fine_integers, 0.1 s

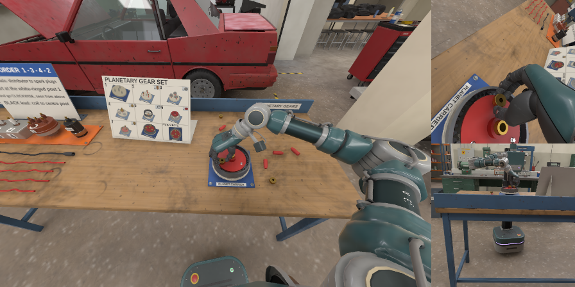R 452 -97 927, 0 0 -100, 6 100 0, 18, tips 15 30 124, 24 64 125, 6 63 125, -10 40 64, -21 39 58. Base. Head -9 48. Camera 131 -17 1391, 66 -11 -74, -16 -99 0
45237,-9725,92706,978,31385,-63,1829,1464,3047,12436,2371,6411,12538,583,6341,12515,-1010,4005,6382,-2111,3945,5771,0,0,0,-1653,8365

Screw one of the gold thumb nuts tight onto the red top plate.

45216,-9729,92777,7353,30544,-50,329,1595,4524,11982,2271,5611,12338,557,5731,12260,-1010,4005,6082,-2043,3941,5583,-8,-12,5,-1653,8365
